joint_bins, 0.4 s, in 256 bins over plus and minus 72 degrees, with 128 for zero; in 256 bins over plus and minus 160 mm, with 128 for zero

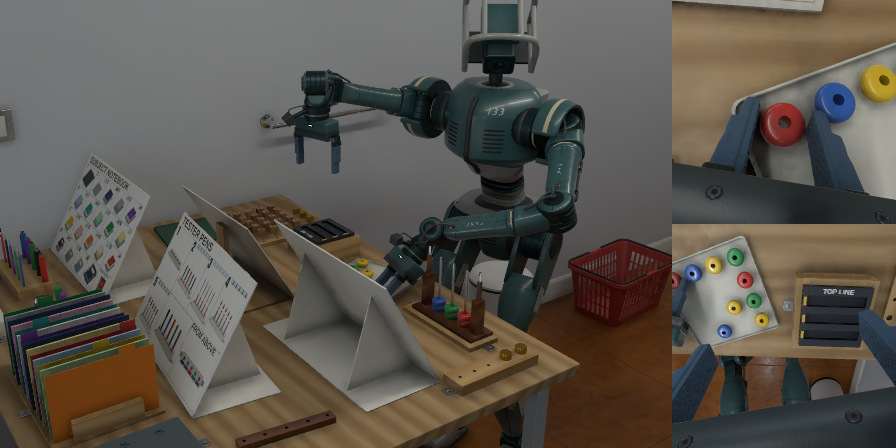R joints 106 32 -87 70 -80 106 -139, 544 -202 306, -1 0 -100, 0 -100 0, 110. L joints 68 27 -95 91 31 -44 -121, 572 23 20, 62 -35 -70, -48 -88 1, 38. Torso joints 397. Base. Camera 2068 1184 994, -70 -61 -38, -65 76 -1

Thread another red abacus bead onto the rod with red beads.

128 128 128 128 128 128 128 255 128 128 128 128 128 128 128 58 128 128 128 128
